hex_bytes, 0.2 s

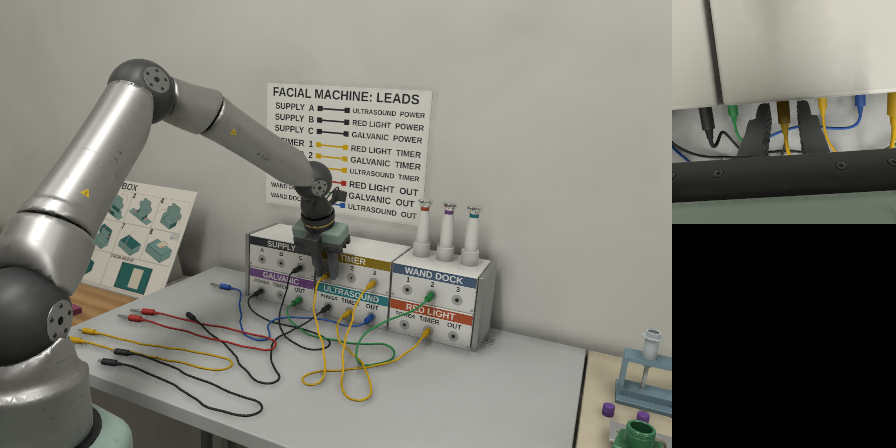R -2 398 1146, 16 94 30, 89 0 -45, 24. Base. Camera 509, 1 25 97, 100 -4 0

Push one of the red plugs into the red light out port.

8007FB7F8800800800C7A800800800
